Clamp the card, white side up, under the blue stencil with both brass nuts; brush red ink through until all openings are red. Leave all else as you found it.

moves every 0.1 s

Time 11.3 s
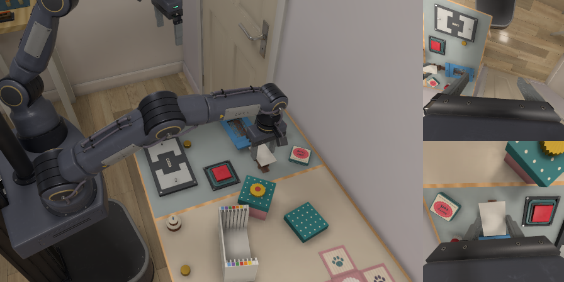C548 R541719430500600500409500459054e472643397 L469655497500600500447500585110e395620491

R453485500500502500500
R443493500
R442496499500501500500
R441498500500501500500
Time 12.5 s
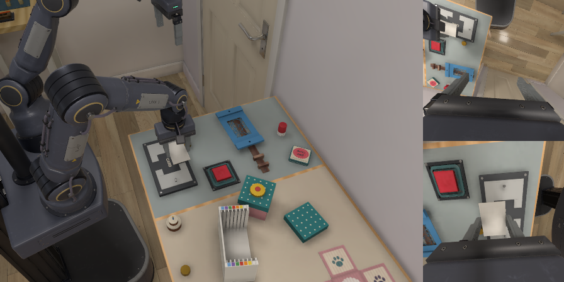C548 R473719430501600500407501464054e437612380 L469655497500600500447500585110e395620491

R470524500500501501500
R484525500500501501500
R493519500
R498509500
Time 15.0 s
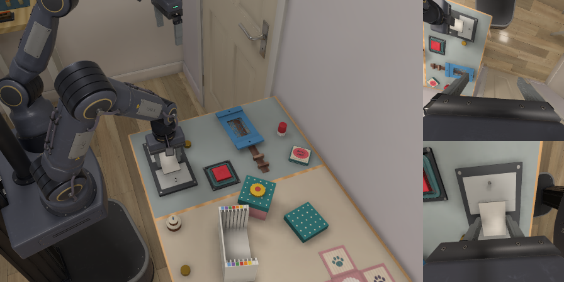C548 R467730430500600500406500465054e440613384 L469655497500600500447500585110e395620491

R499502500
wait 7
R498500500500500500509
hold
hold
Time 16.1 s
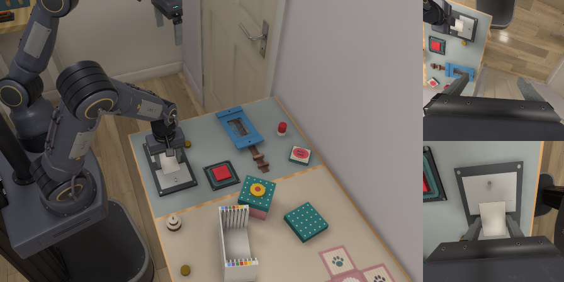C548 R467731430500600500406500465054e440613384 L469655497500600500447500585110e395620491

hold
hold
hold
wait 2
R499493500
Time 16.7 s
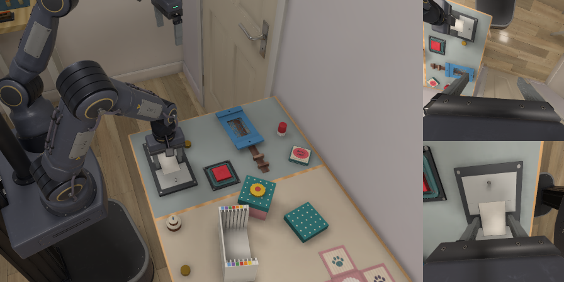C548 R466731430500600500406500465063e440613384 L469655497500600500447500585110e395620491

R500485500
R503472503
R508465506500499500540
R523470516500499500540
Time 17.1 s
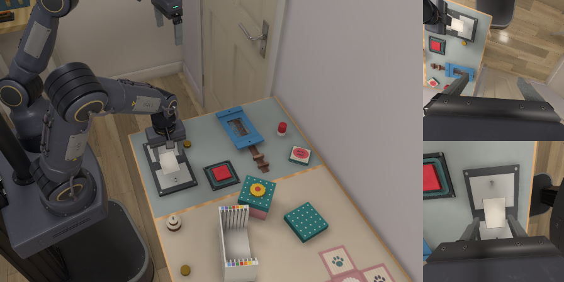C548 R468721431500600500406500465063e436612380 L469655497500600500447500585110e395620491

R538482525500499500540
R546493530499499500540
R547497531500499500540
R546499531500499499500
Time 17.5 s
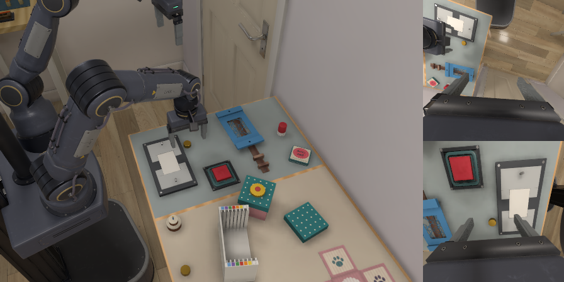C548 R485716442499600500407499463099e445616389 L469655497500600500447500585110e395620491

R548499532
R547499532500499499500
R547499531
R547500531501499499500
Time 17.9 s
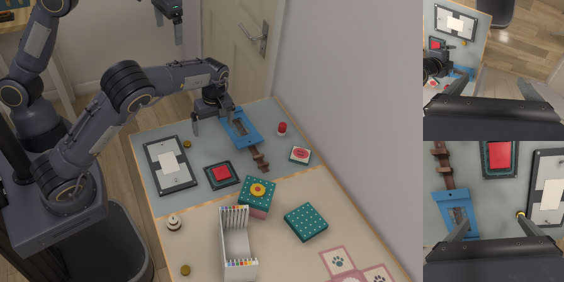C548 R505716455500600499407499462110e457626401 L469655497500600500447500585110e395620491

R547500531501499499500
R544502529
R537504525500499499500
R522509515
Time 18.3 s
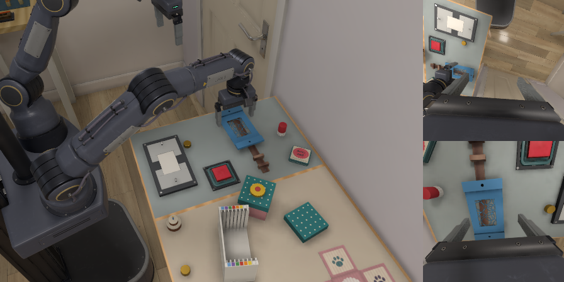C548 R523717466500600500408499461110e467641414 L469655497500600500447500585110e395620491

R508512506
R500508500
hold
hold
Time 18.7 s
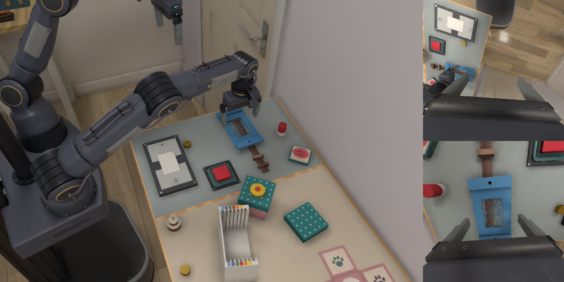C548 R526721468500600500408500460110e468645416 L469655497500600500447500585110e395620491

hold
R499505500
R500511500
R500516500
R500517500
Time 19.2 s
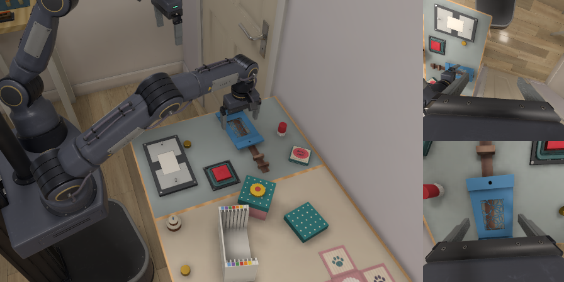C548 R526725468500600500408500460110e469647417 L469655497500600500447500585110e395620491

R499515500
R499512499
R499506500
hold
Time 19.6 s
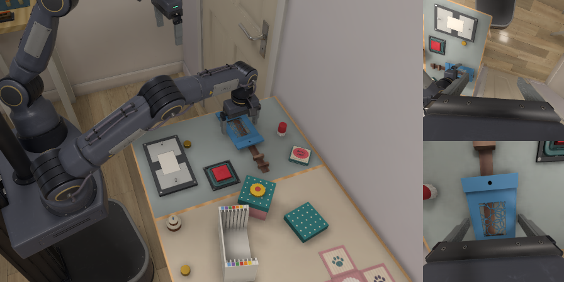C548 R526730468500600500408500460110e470648417 L469655497500600500447500585110e395620491

hold
R498499500500500500487
hold
hold
hold
